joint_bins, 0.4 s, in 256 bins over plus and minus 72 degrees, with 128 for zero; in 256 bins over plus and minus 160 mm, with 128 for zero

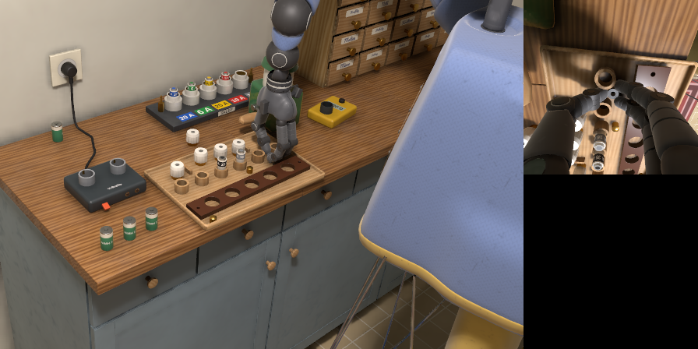R joints 120 19 -123 135 -55 6 34, 501 -38 891, 0 0 -100, -97 24 0, 10, tips 0 -16 176, 15 15 178, -15 17 178. Torso joints 629. Camera -201 1221 1817, 41 -71 -57, -83 -55 9

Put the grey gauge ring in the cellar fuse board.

129 128 129 128 128 129 128 11 128 128 128 128 128 128 128 128 128 128
